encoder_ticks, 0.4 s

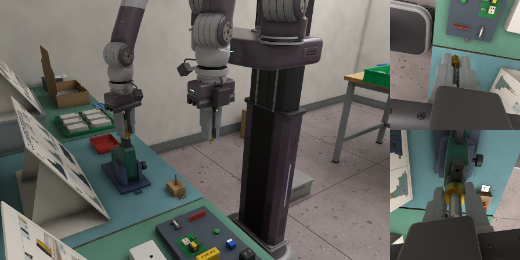R joints -25 55 26 69 0 29 98, 479 5 184, 1 0 -100, -95 -30 -1, 26. L joints 19 26 32 104 1 18 69, 383 300 267, 0 -1 -100, 100 0 0, 11. Torso joints 870. Base. Camera 757 818 553, -50 -77 -40, -84 54 0
1765,2675,2338,2838,2045,2383,3158,26,2267,2347,2416,3228,2062,2248,2838,11,870,0,0,2048

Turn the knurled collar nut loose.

1764,2676,2338,2835,2041,2389,2592,0,2268,2347,2416,3228,2063,2249,2837,0,870,0,0,2048
